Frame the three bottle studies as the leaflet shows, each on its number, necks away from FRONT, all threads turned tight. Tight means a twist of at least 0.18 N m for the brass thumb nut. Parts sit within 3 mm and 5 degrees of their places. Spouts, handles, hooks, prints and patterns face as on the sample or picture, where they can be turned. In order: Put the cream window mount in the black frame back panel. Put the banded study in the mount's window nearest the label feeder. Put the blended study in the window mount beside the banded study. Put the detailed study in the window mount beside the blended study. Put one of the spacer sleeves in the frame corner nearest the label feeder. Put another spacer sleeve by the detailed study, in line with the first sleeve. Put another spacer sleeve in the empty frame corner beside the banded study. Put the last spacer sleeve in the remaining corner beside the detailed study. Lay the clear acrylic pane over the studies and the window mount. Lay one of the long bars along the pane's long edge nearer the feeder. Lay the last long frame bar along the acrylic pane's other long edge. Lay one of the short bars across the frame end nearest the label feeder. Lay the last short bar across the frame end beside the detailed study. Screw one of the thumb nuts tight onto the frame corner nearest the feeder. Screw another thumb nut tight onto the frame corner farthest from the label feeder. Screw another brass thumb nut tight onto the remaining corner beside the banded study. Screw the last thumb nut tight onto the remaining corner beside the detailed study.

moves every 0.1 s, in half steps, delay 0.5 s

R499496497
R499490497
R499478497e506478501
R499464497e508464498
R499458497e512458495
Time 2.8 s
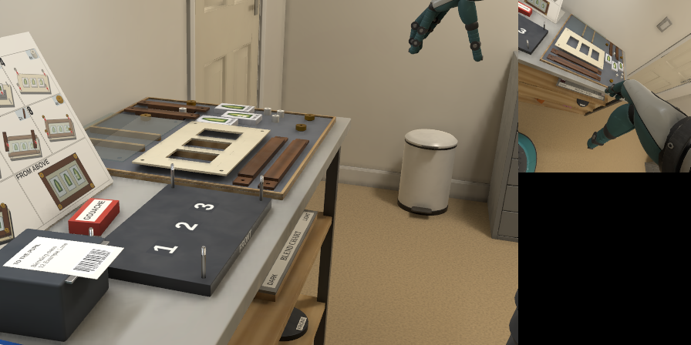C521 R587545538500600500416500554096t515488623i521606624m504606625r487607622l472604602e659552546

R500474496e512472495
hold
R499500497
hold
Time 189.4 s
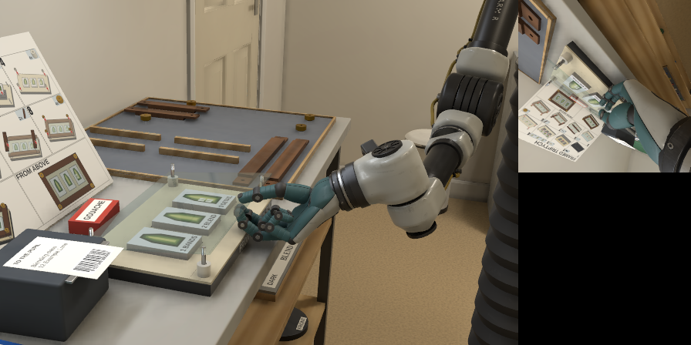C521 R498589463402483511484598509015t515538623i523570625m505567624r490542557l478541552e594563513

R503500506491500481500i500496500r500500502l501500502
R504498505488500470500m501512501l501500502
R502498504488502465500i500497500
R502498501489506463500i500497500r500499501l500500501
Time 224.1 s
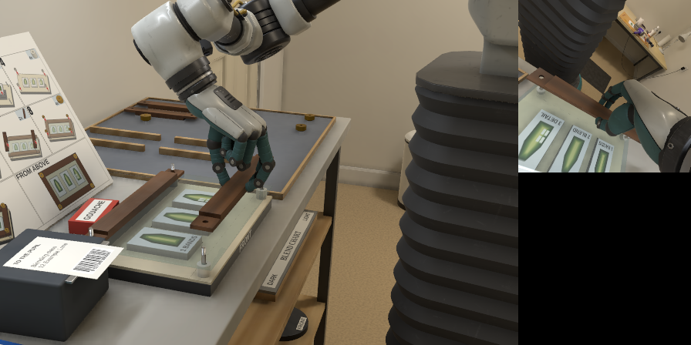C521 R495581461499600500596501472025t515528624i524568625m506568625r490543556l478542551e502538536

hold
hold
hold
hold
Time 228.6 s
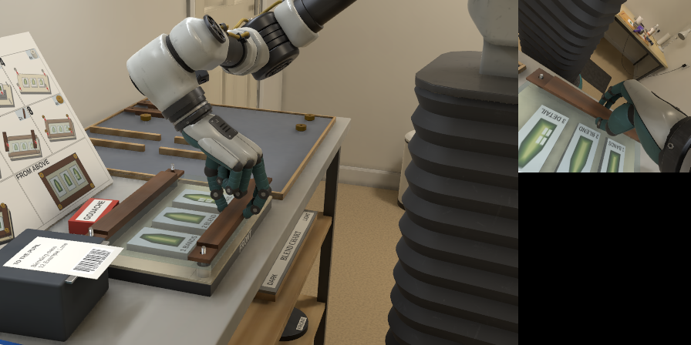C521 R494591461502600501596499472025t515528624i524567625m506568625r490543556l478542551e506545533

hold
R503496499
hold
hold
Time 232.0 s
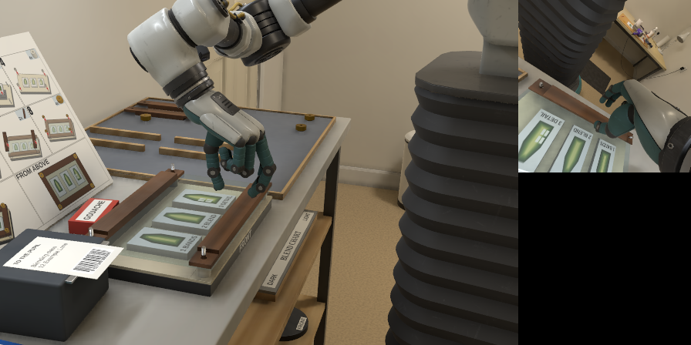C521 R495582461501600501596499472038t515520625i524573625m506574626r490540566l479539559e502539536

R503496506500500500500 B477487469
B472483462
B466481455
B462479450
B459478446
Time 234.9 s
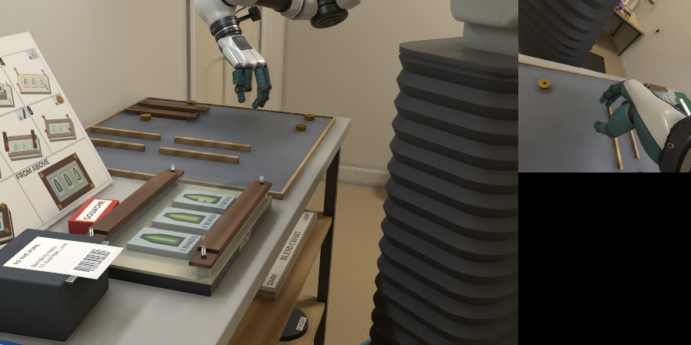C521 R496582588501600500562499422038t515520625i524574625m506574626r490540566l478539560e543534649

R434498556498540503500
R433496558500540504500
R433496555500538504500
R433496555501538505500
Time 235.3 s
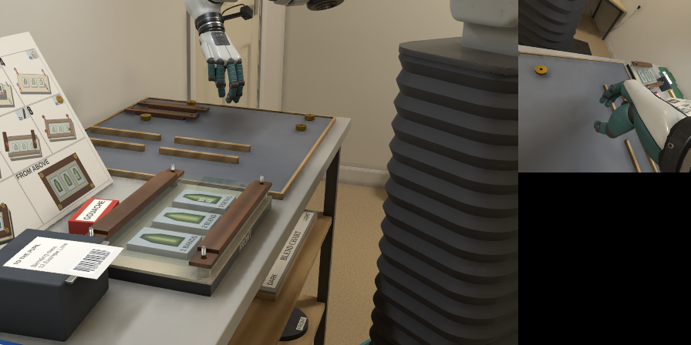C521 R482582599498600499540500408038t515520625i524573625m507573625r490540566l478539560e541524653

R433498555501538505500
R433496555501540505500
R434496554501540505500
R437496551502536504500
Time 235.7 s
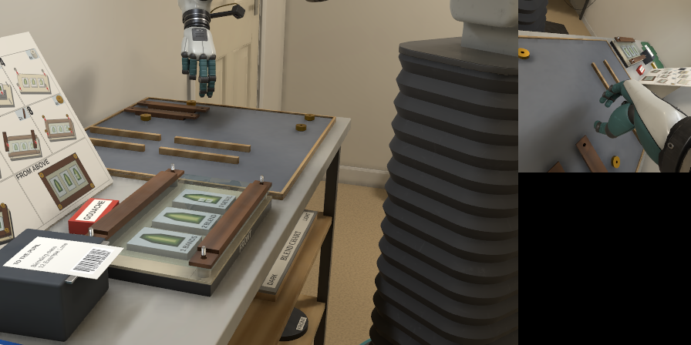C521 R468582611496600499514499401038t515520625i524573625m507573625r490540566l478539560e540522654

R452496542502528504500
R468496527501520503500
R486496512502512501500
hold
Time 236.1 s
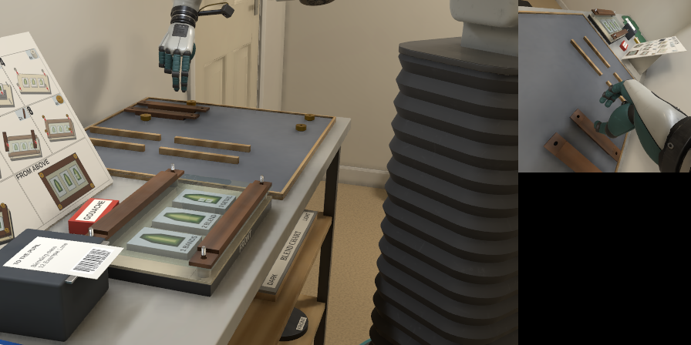C521 R454582622493600500487499401038t515520625i524573625m507573625r490540566l478539560e537524649

hold
hold
hold
R503496499
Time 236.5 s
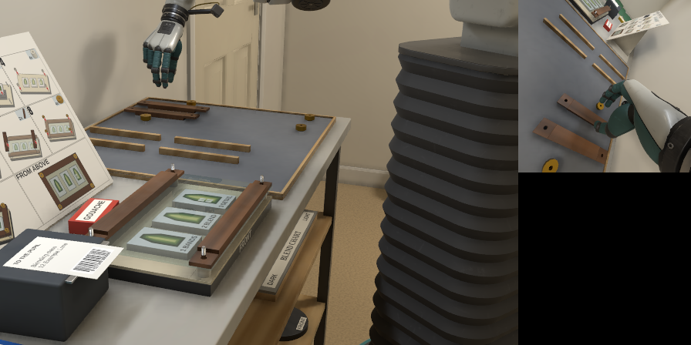C521 R446582629492600502472500404038t515520625i524573625m507573625r490540566l478539560e533525645

hold
hold
hold
hold
hold
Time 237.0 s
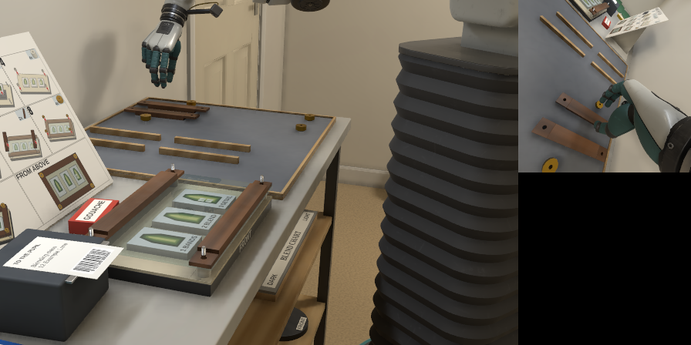C521 R446582629492600503471500404038t515520625i524573625m507573625r490540566l478539560e533526645

R505494499
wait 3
R507512492
R512532488499500502500
R516552481
R515560483
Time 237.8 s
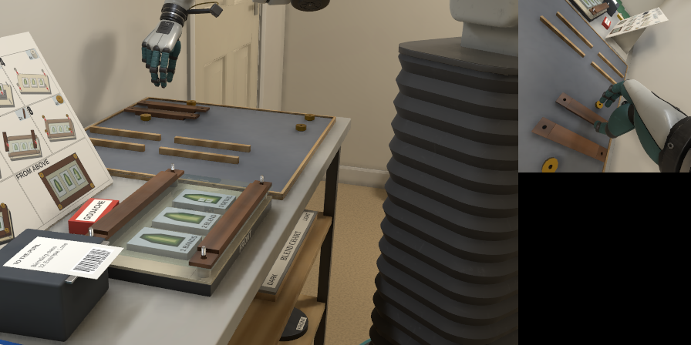C521 R446582629492600503471500404038t515520625i524573625m507573625r490540566l478539560e533525645

R513560487
R509550493
R505536496
R504526498
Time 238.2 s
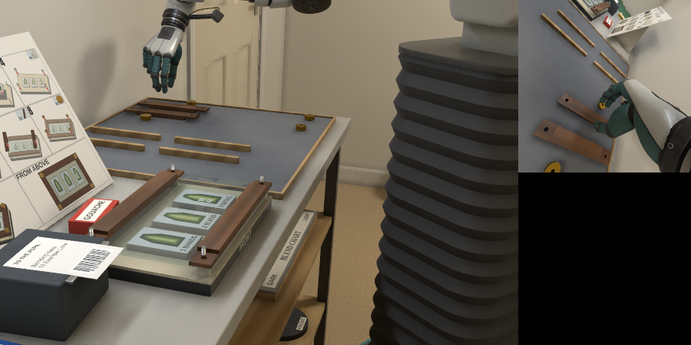C521 R447587627491600502472500404038t515520625i524573625m507573625r490540566l478539560e535528644

R503512499
hold
hold
hold
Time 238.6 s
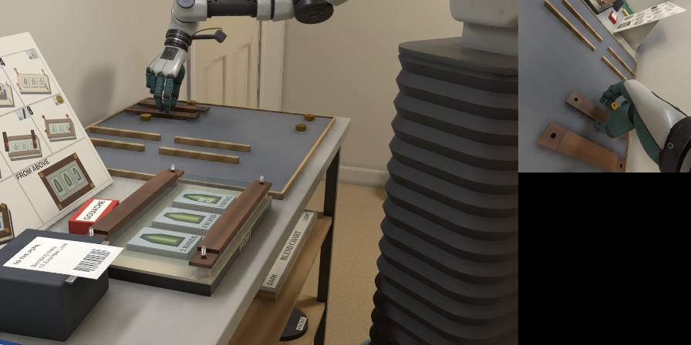C521 R449599625491600502472500404038t515520625i524573625m507573625r490540566l478539560e535533640

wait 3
R503498499t500506500i500495500m500495500
R501498498500502500500
Rt500506500i500495500m500494500
Rt500505500i500495500m500494500
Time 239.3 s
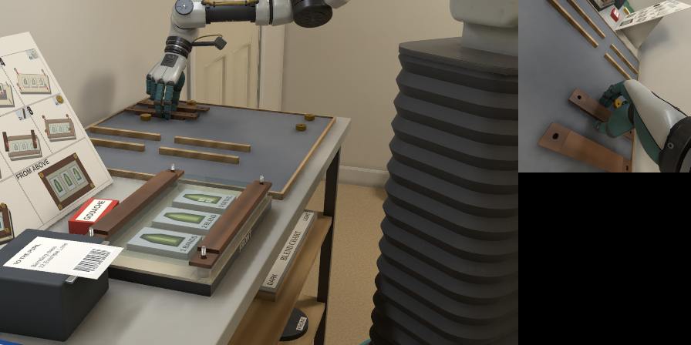C521 R449601625491600502472500404038t515520625i524573625m507573625r490540566l478539560e534534639

Rt500500499i500495500m500499500
Rt500502499i500499500m499498499
Rt501510498i499497499m499496498r500500499l500500499
Rt502517496i499495498m499493497r500500497l501500497
Rt502520495i499492498m500491497
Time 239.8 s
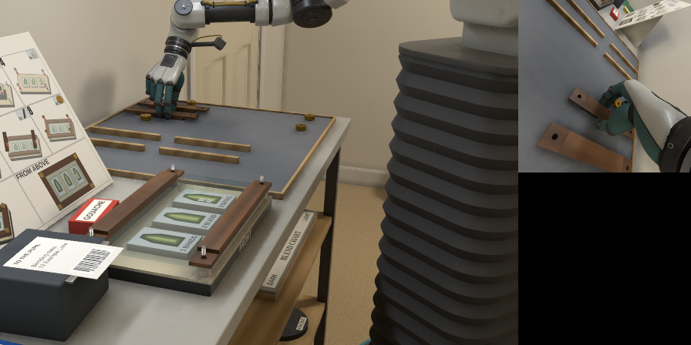C521 R448601625491600502471499404027t515525625i524568626m507567626r490540566l478539560e534534638

R504484498i499491498r500500497l501501497
R504464498t501518495r500500497l501500498
R503436499r500500497l500500498
R504414500m499490496r500500497l500500498
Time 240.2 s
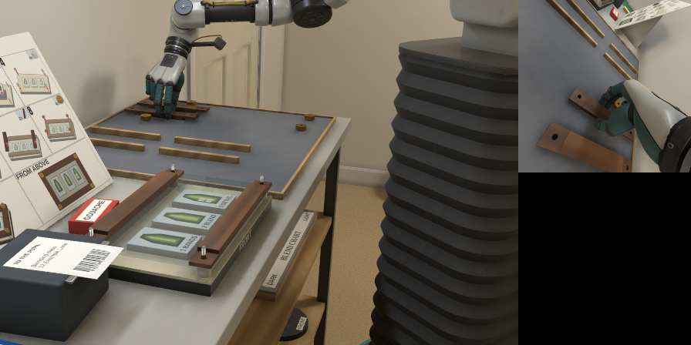C521 R448601625491600502471499404026t515527624i524567625m506567625r490540564l479539558e534534638

R506406485500502500500
R508414458500508500500r500501497l500501498
R511432425500516500500
R512452400500522500500
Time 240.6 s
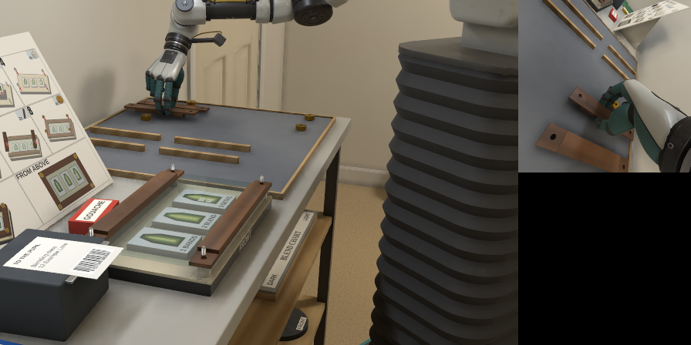C521 R448594625491600502471500404025t515527624i524567626m507567626r490540561l479539555e535532642

R514466385500524500500m500491497r499501499l500501498
R513470380498524499500
R513470380498526499500
R510470381498526499500r500501499
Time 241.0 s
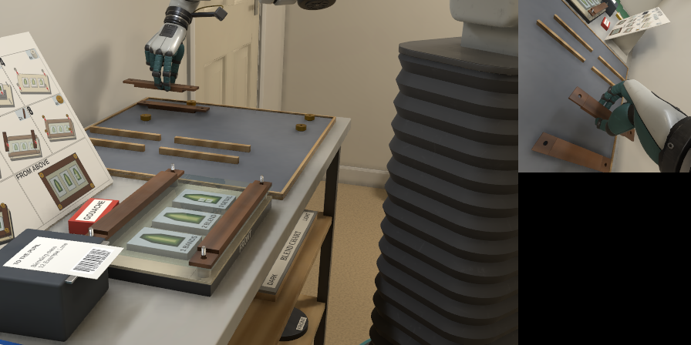C521 R449580619491600503466500406025t515527624i524567626m506567625r490541558l479540553e538524650

R512470382500526500500
R512468382500524500500
R511470386502524501500
R511472390500524500500
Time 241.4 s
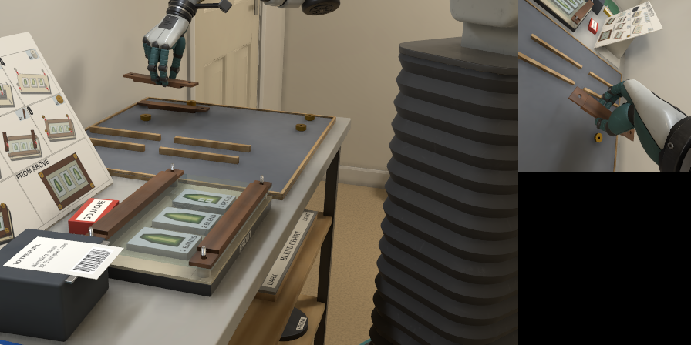C521 R452573593493600504449500414025t515527624i524567626m506567625r490542557l478541551e539532646

R510476408500520500500
R510482432500514500500
R506488462502508501500
hold
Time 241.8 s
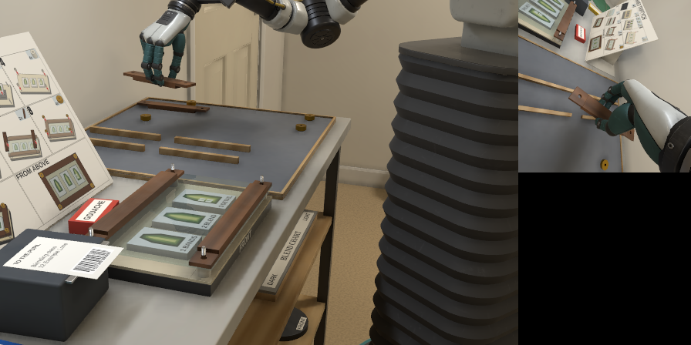C521 R454568571494600505435500424025t515527624i524567626m506567626r490542556l478541551e537548623

hold
hold
R503496499
B501501501
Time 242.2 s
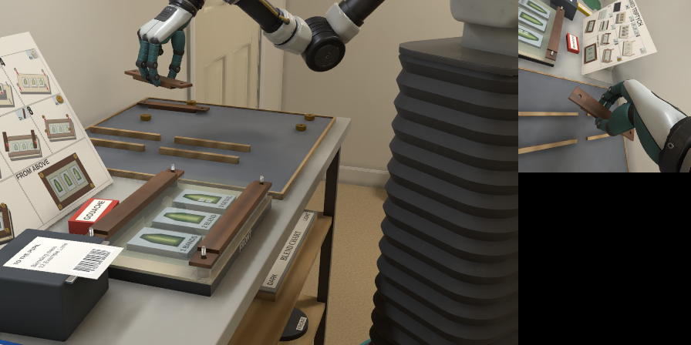C521 R455565559494600506429500430025t515527624i524567626m506567626r490542556l478541551e537554604

B503505508
B507514521
B512525536
B518536551
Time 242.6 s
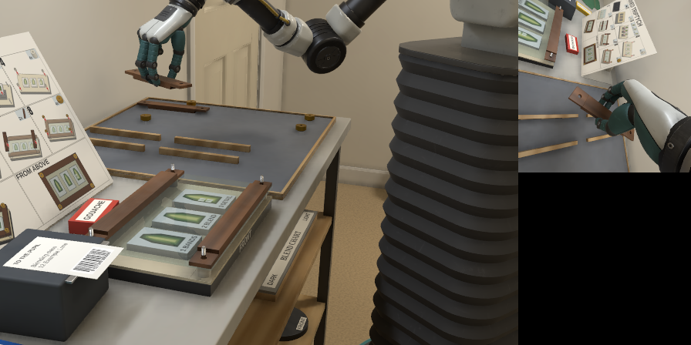C521 R455565559494600506429500430025t515527624i524567626m506567626r490542556l478541551e537555603

B521544562
Rt500517495r500501500 B524550571
B525554575
B525555578
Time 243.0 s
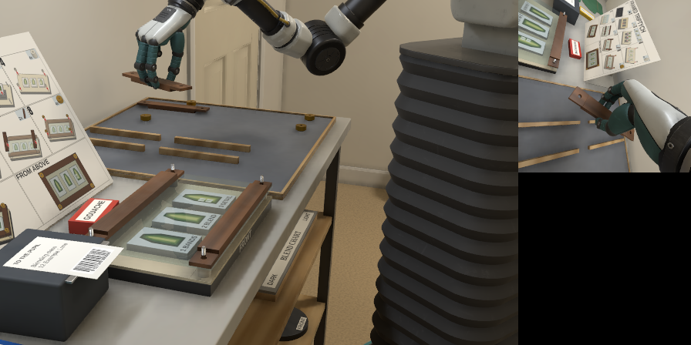C521 R456565546494600505433500426025t515527624i524567626m506567626r490542556l478541551e536555592

B524554577
B523549571
B520543562
B516535551
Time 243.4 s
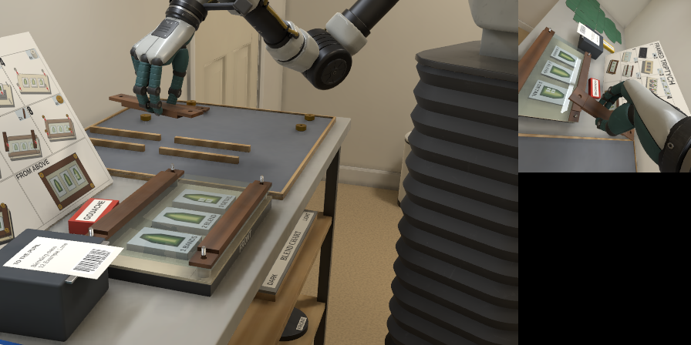C521 R466565492493600504448500415025t514527624i524567625m506567626r490543556l478541551e535555555

B512525537
B508514521
hold
hold
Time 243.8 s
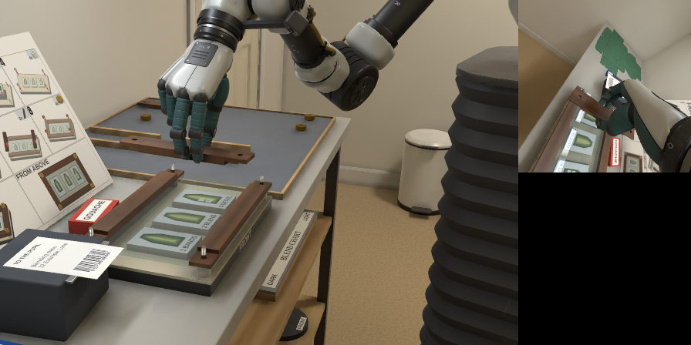C521 R487565440492600503466500406025t514527624i524567625m506567626r490543556l478541551e542555517

hold
hold
Rt502517495i498491497
hold
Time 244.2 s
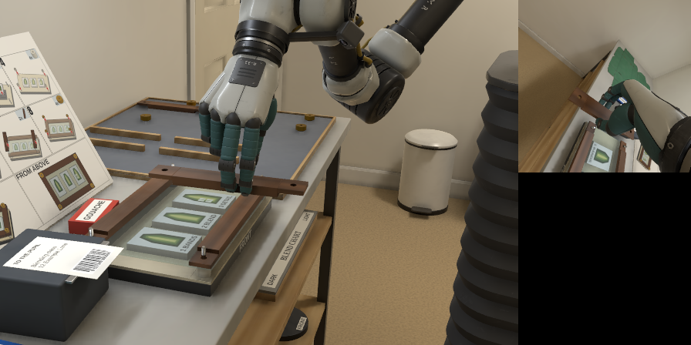C521 R497565423492600503473500404025t514527624i524567625m506567626r490543556l478541551e546554504

hold
hold
hold
hold
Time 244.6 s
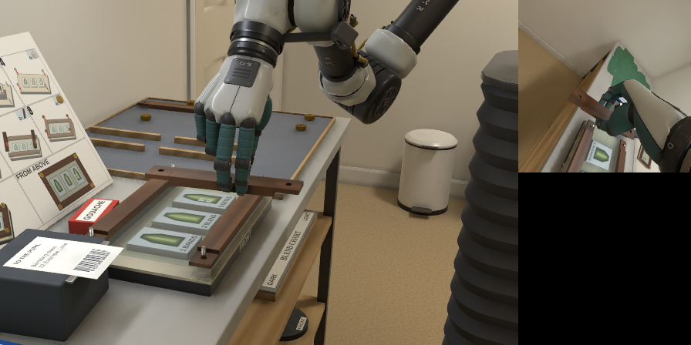C521 R497565424492600502473500404025t514527624i524567625m506567626r490543556l478541551e546555503

hold
R485506505
R464518514
R436534523
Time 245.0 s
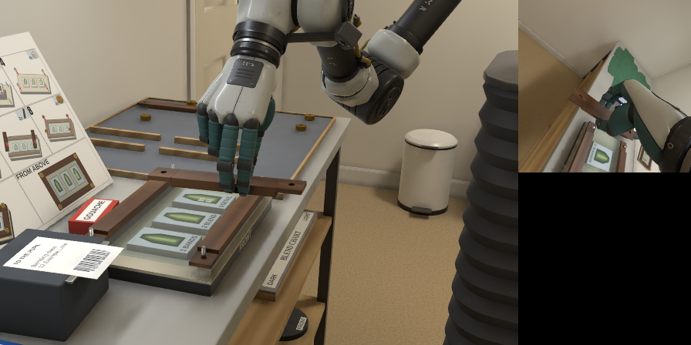C521 R497565424492600502473500404025t514527624i523566625m506567626r490543556l478541551e546555503

R419544527500502500500
R413550530
R418546529499502502500
R436534523
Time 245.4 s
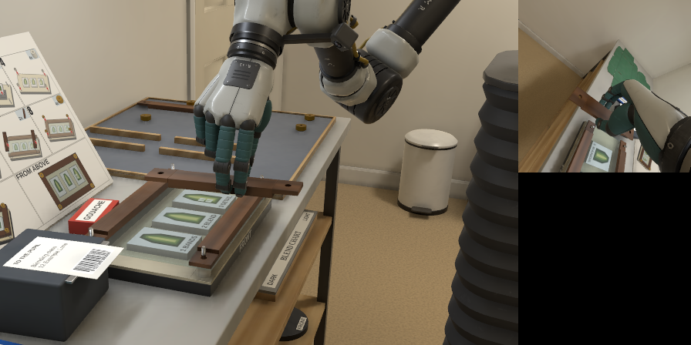C521 R494567425492600502473500404025t514527624i523567625m506567626r490543556l478541551e545554505

R456522516
R479508508
hold
hold
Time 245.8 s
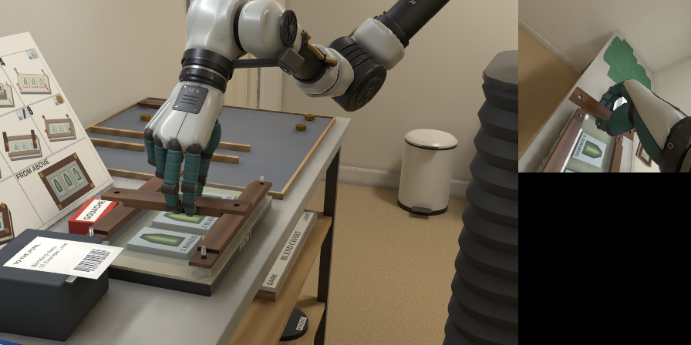C521 R477577430492600503472501404025t514527624i523566625m506567626r490543556l478541551e539549508

hold
hold
hold
hold
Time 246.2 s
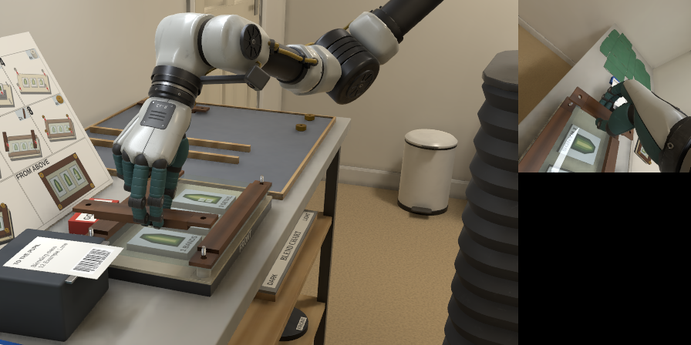C521 R471580432492600502472500404025t514527624i523566625m506567626r490543556l478541551e537547508

R504514505495500504500
R505530508491498507500
R507540509
R504530505
R504518500
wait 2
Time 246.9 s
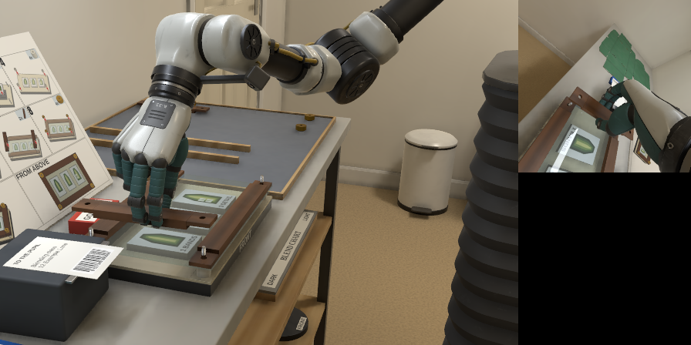C521 R471584433490599500472497404025t514527624i523566625m506567626r490543556l478541551e538549511

R503496502
hold
hold
hold
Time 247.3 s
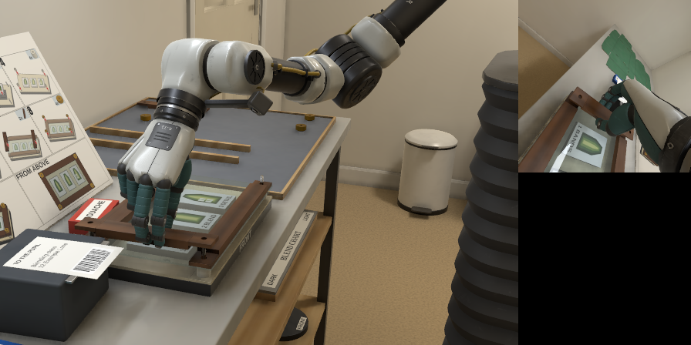C521 R471588433489599499473496404025t514527624i523566625m506567626r490543556l478541551e539550511

R502500501
R502506501501500503500
R502510501
R503512499
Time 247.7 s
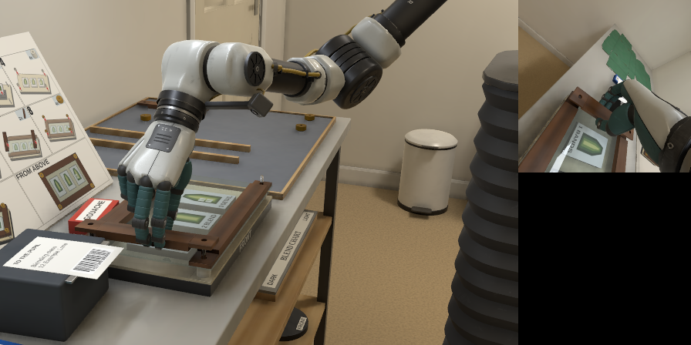C521 R471588433489599499473496404025t514527624i523566625m506567626r490543556l478541551e539550512

R503512499
R504510500
R503504502
hold
hold
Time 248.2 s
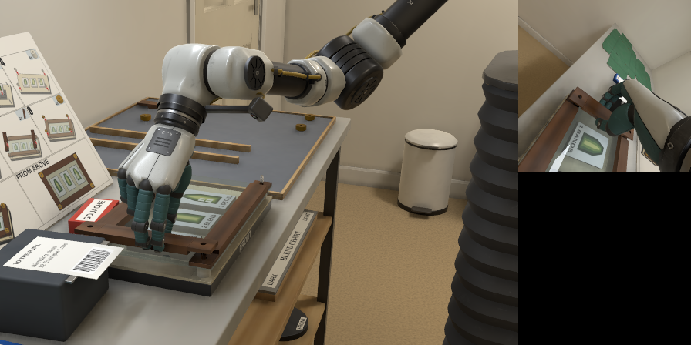C521 R471590433488599499473496404025t514527624i523566625m506567626r490543556l478541551e540551511

hold
hold
hold
hold
